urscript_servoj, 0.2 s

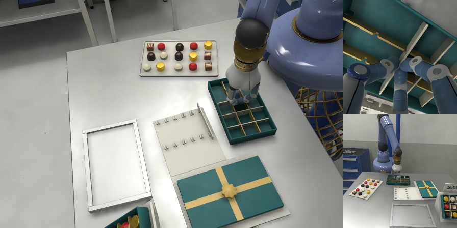R joints -15 27 23 126 -21 32 -42, 362 205 931, 1 -2 -100, -11 99 -2, 0, tips 0 -9 147, 6 4 146, -6 5 146. Torso joints 595. Camera 581 743 1657, -2 -58 -82, -99 12 -6
servoj([-0.2653, 0.4639, 0.3965, 2.1910, -0.3745, 0.5576, -0.7332])
rq_move(255)
set_thumb([0.000, -0.009, 0.147])
set_index([0.006, 0.004, 0.146])
set_middle([-0.006, 0.005, 0.146])
set_torso([0.595])

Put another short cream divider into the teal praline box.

servoj([-0.2657, 0.4631, 0.3961, 2.1919, -0.3745, 0.5567, -0.7321])
rq_move(251)
set_thumb([0.000, 0.005, 0.140])
set_index([-0.010, -0.005, 0.135])
set_middle([0.010, -0.005, 0.136])
